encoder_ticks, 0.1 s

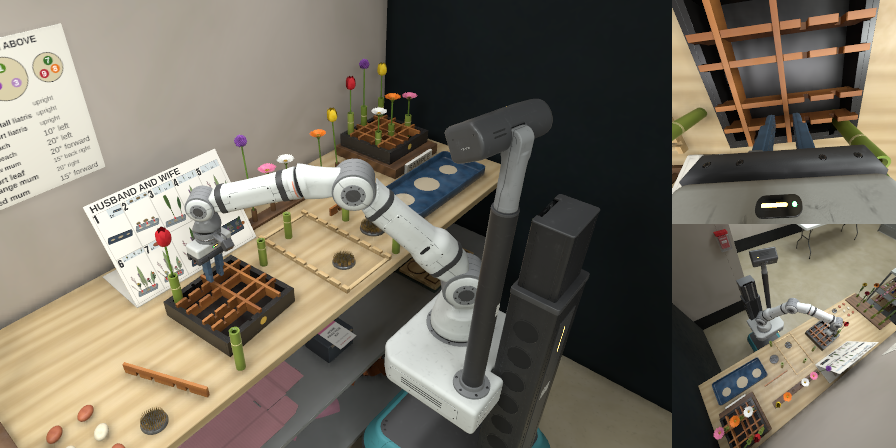R joints -39 39 66 0 74 -144, 567 412 89, 1 1 -100, -6 100 1, 25. Torso joints 296. Base. Camera -425 988 1034, 56 -59 -58, -74 -67 -2
1604,2495,2795,2051,2892,405,25,296,0,0,2048

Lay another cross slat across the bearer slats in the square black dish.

1631,2450,2806,2040,2917,523,25,296,0,0,2048
